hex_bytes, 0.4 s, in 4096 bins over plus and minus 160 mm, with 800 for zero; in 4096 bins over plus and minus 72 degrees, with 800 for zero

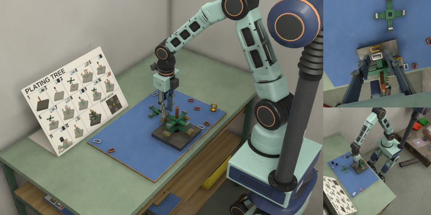R 15 1036 1320, 0 100 0, 61 0 79, 42. Base. Camera 1156, 0 61 79, 100 0 0

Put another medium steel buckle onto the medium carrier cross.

9DA9966567FE804857B1E800800800
